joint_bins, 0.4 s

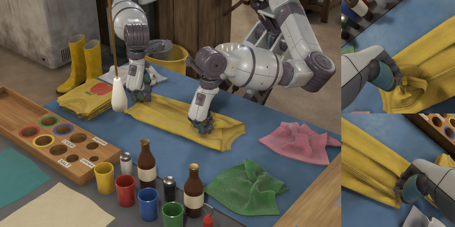R joints 119 7 -83 75 77 -86 51, 769 186 828, -46 -9 -88, 84 26 -47, 0, tips 20 56 150, 30 67 154, 6 66 153. L joints 85 58 -34 92 62 -104 33, 729 488 834, -46 -9 -88, -84 -26 47, 0, tips 19 -54 150, 29 -68 154, 7 -63 152. Torso joints 292. Base. Camera 1669 1528 1805, -50 -67 -55, -79 62 -3

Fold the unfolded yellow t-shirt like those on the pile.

129 129 127 132 123 130 131 0 126 110 135 128 139 132 128 134 131 126 129 129 131 127 132 129 0 127 145 135 129 115 133 127 121 131 128 128 128 128
